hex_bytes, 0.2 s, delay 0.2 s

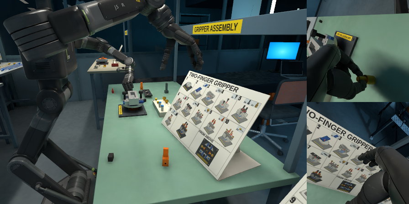R 89 100 606, 0 100 0, 98 0 20, 96, tips 15 -12 123, 21 106 124, 4 106 125, -13 107 122, -28 104 102. L -169 384 1191, 25 97 -9, 32 0 95, 0, tips 15 -35 124, 16 -56 125, 6 -44 71, -10 -40 63, -21 -39 57. Base. Camera 429, 0 35 94, 100 0 0

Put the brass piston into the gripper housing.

8008008008008008000008008008008008008008008008008008008008008008007ED8007B4800800800FFF8008008008008008008017FF7E98018007F17FD8007F1800800800
